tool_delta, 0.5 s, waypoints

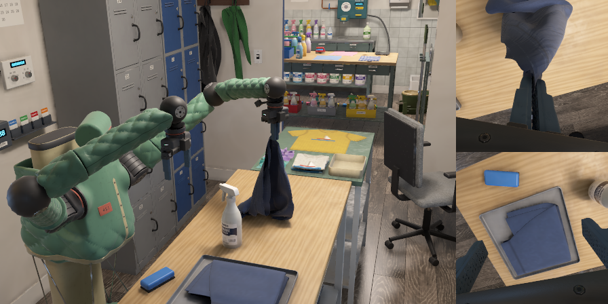R -187 607 1486, 0 100 0, 46 0 89, 110. L 175 637 1887, 0 100 -1, 79 1 62, 4. Base. Camera 1861, -1 35 94, 100 3 0

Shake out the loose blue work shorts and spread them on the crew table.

R500500500500500500500 L507512475499500490496 B500500500
